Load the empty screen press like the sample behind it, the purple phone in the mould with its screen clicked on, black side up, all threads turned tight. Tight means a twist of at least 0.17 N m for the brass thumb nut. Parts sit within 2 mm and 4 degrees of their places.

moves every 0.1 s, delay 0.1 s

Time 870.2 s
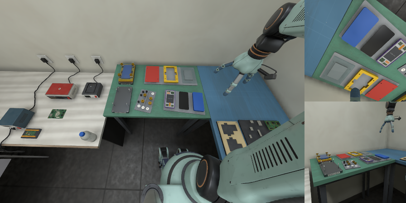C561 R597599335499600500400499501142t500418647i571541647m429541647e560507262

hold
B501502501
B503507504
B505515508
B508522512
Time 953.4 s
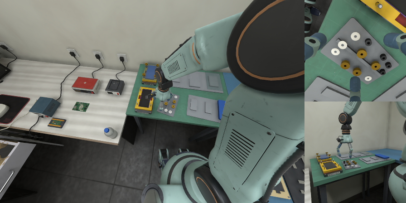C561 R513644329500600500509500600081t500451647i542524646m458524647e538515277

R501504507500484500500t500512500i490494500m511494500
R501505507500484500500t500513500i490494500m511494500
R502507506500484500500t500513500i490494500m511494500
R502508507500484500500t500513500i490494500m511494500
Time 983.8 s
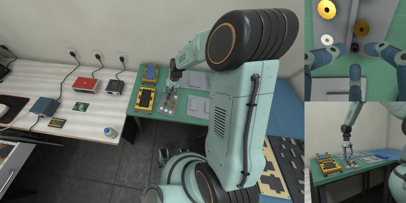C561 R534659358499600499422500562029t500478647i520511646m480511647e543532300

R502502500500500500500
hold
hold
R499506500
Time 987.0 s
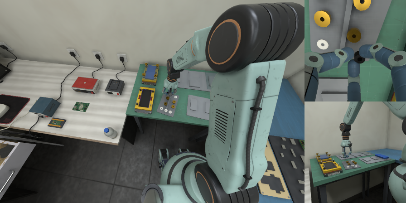C561 R527655352500600500422500562011t500489645i514507646m487505646e541528296

R453490468
R454493469
R458497471
R461500474
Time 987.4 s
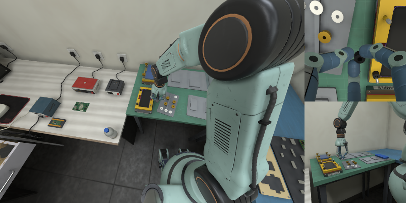C561 R507651339500600500422500562011t500489645i514507646m487505646e534523288

R472504481
R484506489
R493504495
hold
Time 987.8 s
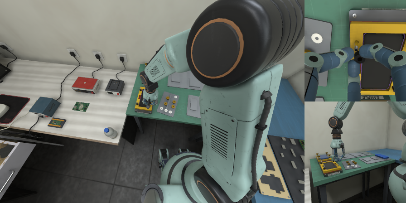C561 R496652331500600499422500562011t500489645i514507646m487505646e528522285

hold
hold
hold
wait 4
R503501498
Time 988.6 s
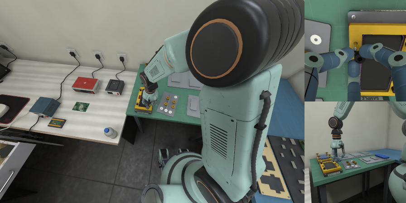C561 R496652331500600499422500562011t500489645i514507646m487505646e528522285

R505502496
R504502497
R501502499
R500503500
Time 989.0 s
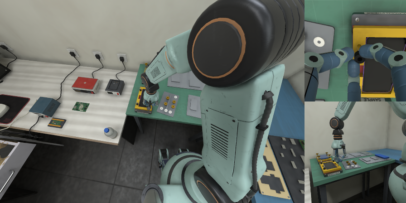C561 R497653330500600499422500562011t500489645i514507646m487505646e528522285

R500504501
hold
R500501500
hold
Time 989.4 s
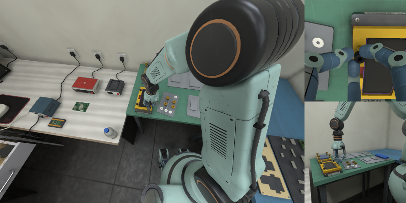C561 R498654330500600499422500562011t500489645i514507646m487505646e528523285

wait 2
R500501500
R500503500
R500505500
R500506500
R500507500
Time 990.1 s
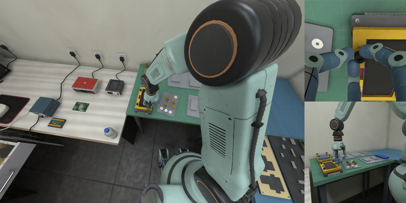C561 R498656330500600499422500562011t500489645i514507646m487505646e527524287

R500508500
R500507500
R500506500
R500505500
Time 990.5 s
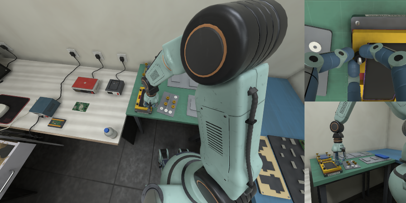C561 R498659330500600499422500562011t500489645i514507646m487505646e527525288

R500504500
hold
hold
hold
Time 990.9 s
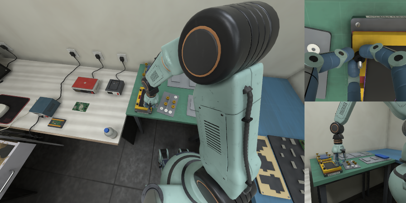C561 R498661330500600499422500562011t500489645i514507646m487505646e526526289

hold
Rt500498500i497499499m503501499
Rt500494501i500501500m499503500
Rt500491501i503503500m497505500
Ri503503500m496504500
Ri503503500m497504500
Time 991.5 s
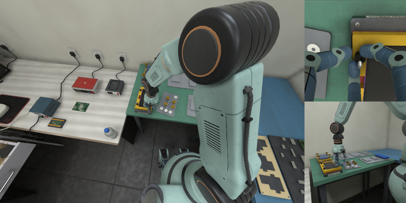C561 R498661330500600499422500562019t500483646i515508646m485508646e526526289

Rm498501500
hold
hold
R500491500
